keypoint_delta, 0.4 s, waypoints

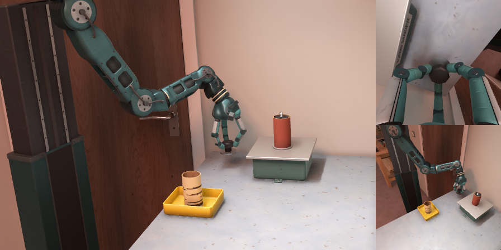R 90 602 1775, 1 100 0, -92 1 38, 37, tips 0 -25 152, 24 14 152, -24 14 152. Base. Camera 1570, -2 28 96, 100 8 0

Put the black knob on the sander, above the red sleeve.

R578363468488500514509499486t500519492i476487488m524485488 B500500500
